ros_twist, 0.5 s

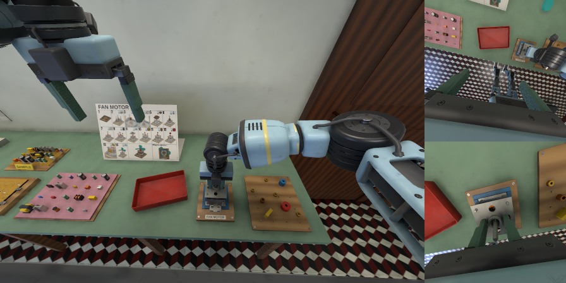R 441 -2 108, 0 0 -100, 0 -100 0, 35. L 377 212 463, 0 0 -100, 0 -100 0, 110. Base. Head 2 42. Camera 145 3 607, 74 3 -67, 3 -100 0

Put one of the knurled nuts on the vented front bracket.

right_twist: {linear: {x: 0.002, y: -0.008, z: 0.111}, angular: {x: 0.00, y: 0.00, z: 0.02}}
right_gripper: {position: 0.035}
left_twist: {linear: {x: 0.000, y: 0.000, z: 0.000}, angular: {x: 0.00, y: 0.00, z: 0.00}}
left_gripper: {position: 0.110}
cmd_vel: {linear: {x: 0.000, y: 0.000}, angular: {z: 0.000}}
head: {pan: 0.00, tilt: 0.00}
